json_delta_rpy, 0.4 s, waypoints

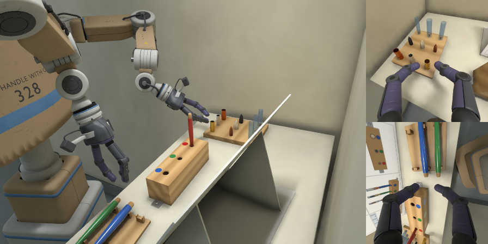R 341 -167 101, 30 -16 -94, -83 43 -34, 32, tips 0 -25 146, 0 24 147. L 533 191 76, 82 1 -57, 1 -100 0, 30, tips 0 24 146, 0 -23 146. Base. Camera 588 -657 509, -14 87 -47, 99 12 -7

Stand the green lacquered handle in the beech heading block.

{"right": {"position": {"x": -37.4, "y": -50.0, "z": -35.8}, "rotation": {"roll": -14.3, "pitch": 13.2, "yaw": 0.8}, "thumb": {"thumb_x": 0.0, "thumb_y": -0.1, "thumb_z": 0.0}, "index": {"index_x": 0.0, "index_y": -0.1, "index_z": 0.1}}, "left": {"grip": 0.25, "thumb": {"thumb_x": 0.0, "thumb_y": 0.2, "thumb_z": 0.1}, "index": {"index_x": 0.0, "index_y": -1.1, "index_z": 0.0}}}
